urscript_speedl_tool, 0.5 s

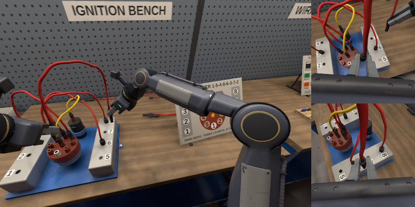R -185 346 408, -71 70 8, 19 8 98, 13. L -305 281 252, 1 74 67, 98 13 -15, 14. Base. Camera 1434, 0 60 80, 100 0 0

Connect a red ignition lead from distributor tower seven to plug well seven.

speedl(in_tool([-0.003, 0.018, 0.113, -0.02, -0.02, -0.17]), a=5) # right
rq_move(255) # right
speedl(in_tool([-0.047, -0.061, 0.155, 0.00, 0.07, -0.33]), a=5) # left
rq_move(255) # left
set_base([0.000, 0.000, 0.000])
